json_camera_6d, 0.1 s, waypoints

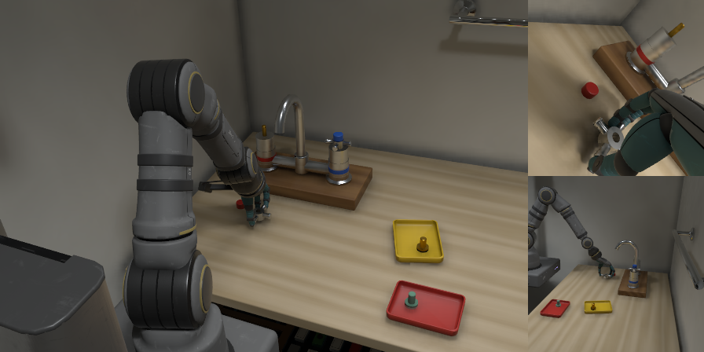R -16 80 1247, 8 84 54, 29 -54 79, 46, tips 13 10 105, 18 62 105, 3 75 106. Base. Camera 763, -8 -84 -54
{"arm": {"position": [-0.016, 0.080, 1.247], "rotation": [-0.952, -0.097, 0.289, 0.294, -0.539, 0.789], "gripper": 0.046, "thumb": [0.013, 0.010, 0.105], "index": [0.018, 0.062, 0.105], "middle": [0.003, 0.075, 0.106]}, "base": [0.000, 0.000, 0.000]}

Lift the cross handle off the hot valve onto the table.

{"arm": {"position": [-0.015, 0.088, 1.251], "rotation": [-0.952, -0.096, 0.290, 0.295, -0.537, 0.790], "gripper": 0.032, "thumb": [0.013, 0.019, 0.104], "index": [0.018, 0.061, 0.105], "middle": [0.003, 0.066, 0.105]}, "base": [0.000, 0.000, 0.001]}
